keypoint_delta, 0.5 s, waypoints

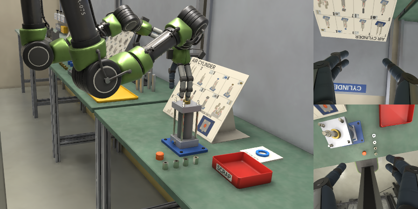R 84 313 1184, 0 100 0, 34 0 -94, 94, tips 0 -56 146, 12 55 146, -12 55 147. L 42 196 1552, 83 40 40, -43 -1 90, 80, tips 0 49 146, 12 -48 147, -12 -48 147. Base. Camera 569, 1 30 95, 100 -4 0

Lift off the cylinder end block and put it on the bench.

R539509602489499501512500501t500500500i500500501m500500500 L499500500499500505503500496t500500500i500500500m500500500 B500500500
